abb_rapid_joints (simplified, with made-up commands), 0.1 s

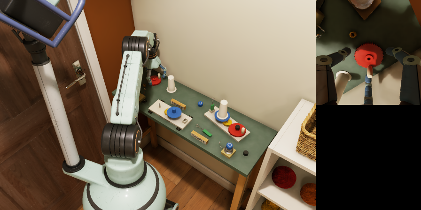R joints -16 55 62 -3 56 18, 602 179 33, -1 -1 -100, 100 0 -1, 93, tips 0 -55 146, 48 27 147, -47 27 147. Torso joints 266. Camera -491 -407 1100, 61 32 -73, 39 -92 -8
MoveAbsJ [-16.1,54.7,61.7,-3.3,56.1,17.7], v10, fine, tool0;
g_MoveTo 93.4;
Set_thumb [0.0,-54.6,146.4];
Set_index [47.5,27.3,146.8];
Set_middle [-47.3,27.5,146.6];
Set_torso [266.2];

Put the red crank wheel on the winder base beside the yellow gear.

MoveAbsJ [-16.0,56.0,61.7,-3.3,54.6,17.7], v150, fine, tool0;
g_MoveTo 93.7;
Set_thumb [0.0,-54.0,146.3];
Set_index [47.1,27.2,146.6];
Set_middle [-47.1,27.3,146.4];
